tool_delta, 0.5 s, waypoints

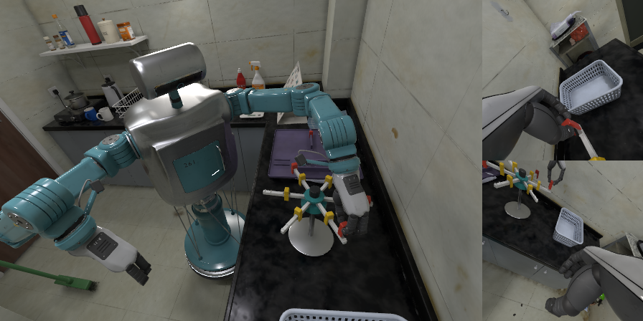R -310 454 235, -21 97 15, 86 26 -44, 52, tips 15 14 124, 21 80 125, 4 80 125. L 184 489 321, 0 100 0, -24 0 97, 10, tips 16 -34 125, 24 -60 125, 6 -59 125. Base. Camera 766, -9 62 78, 99 14 0

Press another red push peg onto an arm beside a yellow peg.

R500500500500500500501t500500500i500500500m500500500 L500499518500499502490t501485495i499506498m500507497 B500500500
